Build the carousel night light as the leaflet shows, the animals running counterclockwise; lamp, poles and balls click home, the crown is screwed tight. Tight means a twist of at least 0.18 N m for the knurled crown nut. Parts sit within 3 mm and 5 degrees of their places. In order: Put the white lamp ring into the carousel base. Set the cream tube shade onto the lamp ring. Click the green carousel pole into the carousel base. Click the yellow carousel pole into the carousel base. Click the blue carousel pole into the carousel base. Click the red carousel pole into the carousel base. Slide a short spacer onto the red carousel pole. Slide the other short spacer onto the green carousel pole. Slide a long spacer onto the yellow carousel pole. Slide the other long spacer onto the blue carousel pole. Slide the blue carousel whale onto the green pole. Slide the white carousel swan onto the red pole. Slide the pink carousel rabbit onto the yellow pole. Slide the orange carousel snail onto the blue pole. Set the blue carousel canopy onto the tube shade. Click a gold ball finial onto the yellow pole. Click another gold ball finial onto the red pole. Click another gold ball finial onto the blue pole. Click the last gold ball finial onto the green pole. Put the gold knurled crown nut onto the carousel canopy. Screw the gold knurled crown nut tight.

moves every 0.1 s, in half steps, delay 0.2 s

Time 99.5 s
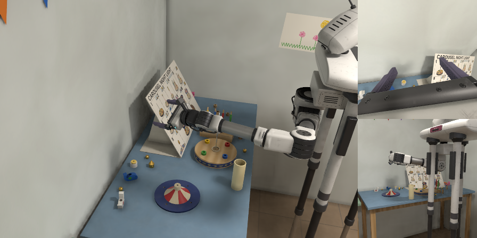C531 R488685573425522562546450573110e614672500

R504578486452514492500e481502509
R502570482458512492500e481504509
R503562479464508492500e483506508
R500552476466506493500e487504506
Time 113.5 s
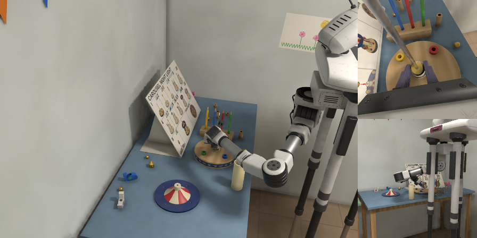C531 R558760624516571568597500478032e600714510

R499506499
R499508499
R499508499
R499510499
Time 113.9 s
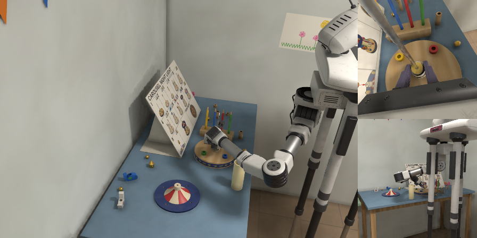C531 R558761624516571568597501477032e600714511

R499510499
R499510499
R499512499
hold
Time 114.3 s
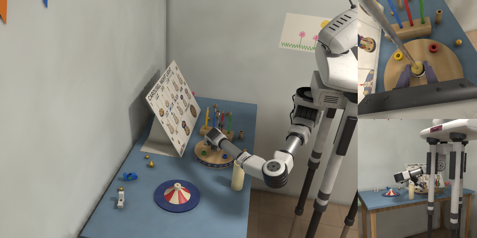C531 R558763624516571569597501477032e601715511

R499514499
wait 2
R499506499
R499498499
R497500500
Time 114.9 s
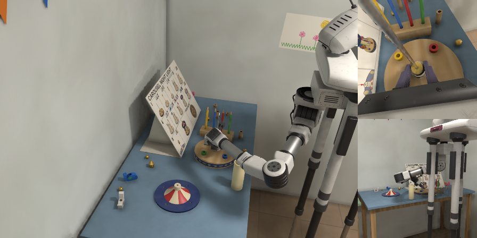C531 R558763624515571569597502477032e601715511

R494502500
R495502497
R496502496
R497502494
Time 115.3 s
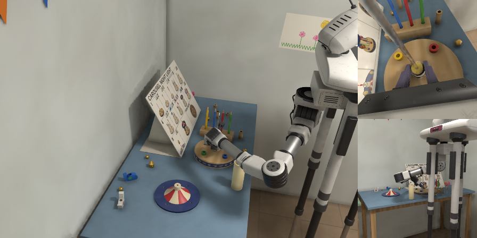C531 R558763624516571568597501476032e600715511

R500502494
R502502496
hold
R501502499
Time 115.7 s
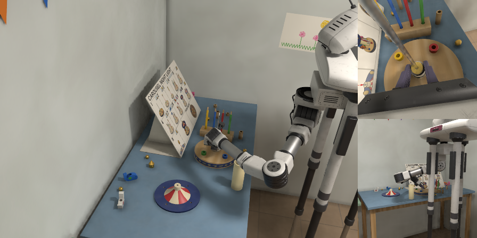C531 R558763624515571569597501477032e601715511

R501502501
R499502501
hold
R496502501
R494502500
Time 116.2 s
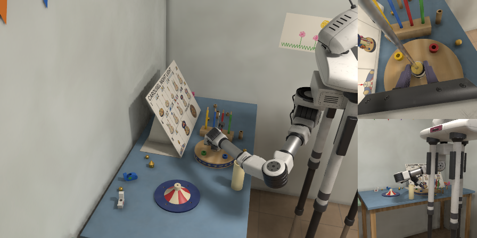C531 R558763624515571568597501477032e601715511

R496506498
R497508497
R499510499
R499514499
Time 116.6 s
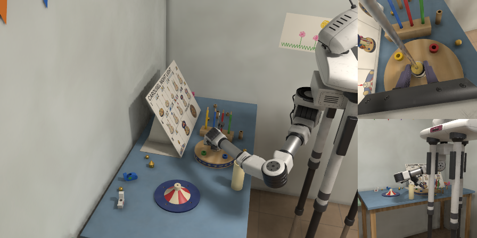C531 R558763624516571568597501476032e600715511

hold
hold
R499506499
R499500499
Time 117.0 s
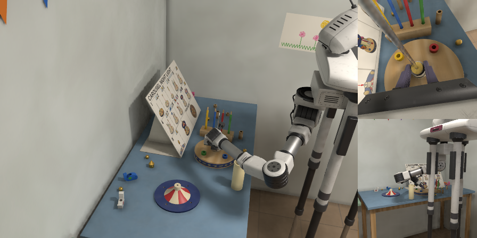C531 R558763624515571569597502476032e601715511

R496500496
R495502494
R496504493
R499504493
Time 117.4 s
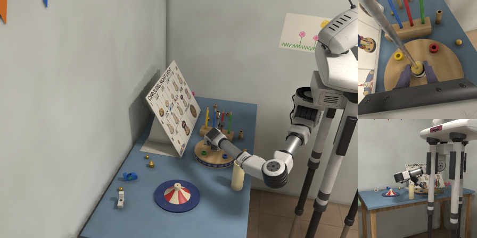C531 R558763624516571569597501476032e601715511

R502504493
R504504496
R504504499
R501500501
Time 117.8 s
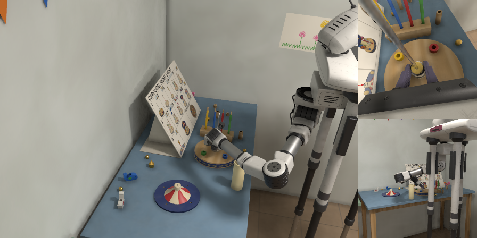C531 R558763624515571569597502477032e601715511

R500500503
R496498504
R493500501
R495500497
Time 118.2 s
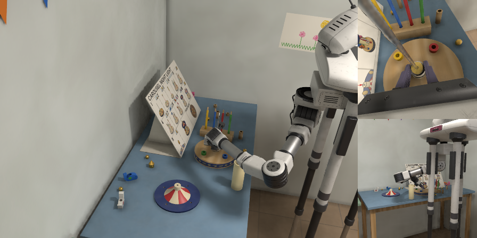C531 R558763624515571568597501477032e601715511

R493500495
R495500494
R495502494
R496504496
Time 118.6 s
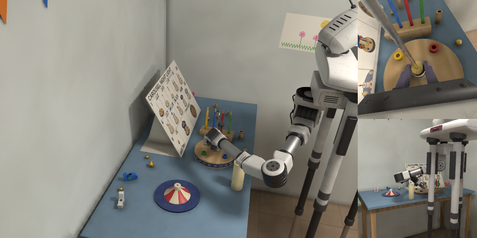C531 R558763625517571568597500476032e600715511

R497508497
R499508499
hold
hold
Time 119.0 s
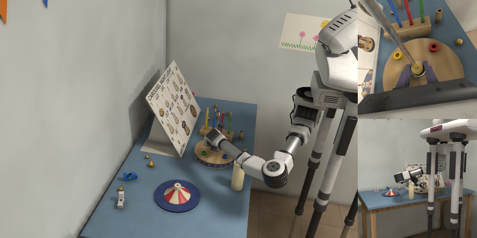C531 R558764624516571569597501476032e601715511

R497504497
R497508497
R497516497
R497522497
R497524497
hold
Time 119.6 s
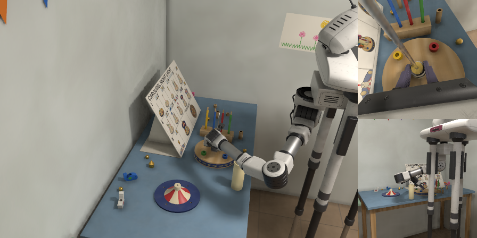C531 R558764624516571569597501477032e601716511

R497514497
R497506497
R497500497
R497496497
